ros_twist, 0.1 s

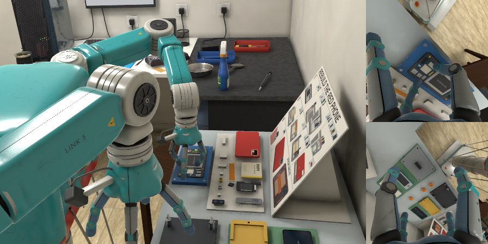R 316 -329 285, 0 0 -100, 0 100 0, 126, tips 0 -73 123, 72 0 123, 0 72 123, -72 0 123. L 369 221 48, 0 0 -100, -99 12 0, 36, tips 0 25 123, 97 0 108, 0 -24 123, -97 0 108. Base. Camera 410 -782 687, -4 89 -45, 100 2 -5

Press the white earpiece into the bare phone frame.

right_twist: {linear: {x: 0.000, y: 0.000, z: 0.000}, angular: {x: 0.00, y: 0.00, z: 0.00}}
right_gripper: {position: 0.126}
right_thumb: {thumb_x: 0.000, thumb_y: 0.000, thumb_z: 0.000}
right_index: {index_x: 0.000, index_y: 0.000, index_z: 0.000}
right_middle: {middle_x: 0.000, middle_y: 0.000, middle_z: 0.000}
right_ring: {ring_x: 0.000, ring_y: 0.000, ring_z: 0.000}
left_twist: {linear: {x: 0.078, y: -0.073, z: 0.050}, angular: {x: 0.00, y: 0.00, z: -0.26}}
left_gripper: {position: 0.022}
left_thumb: {thumb_x: 0.000, thumb_y: 0.000, thumb_z: 0.000}
left_index: {index_x: 0.000, index_y: 0.000, index_z: 0.000}
left_middle: {middle_x: 0.000, middle_y: 0.020, middle_z: 0.000}
left_ring: {ring_x: 0.000, ring_y: 0.000, ring_z: 0.000}
cmd_vel: {linear: {x: 0.000, y: 0.000}, angular: {z: 0.00}}
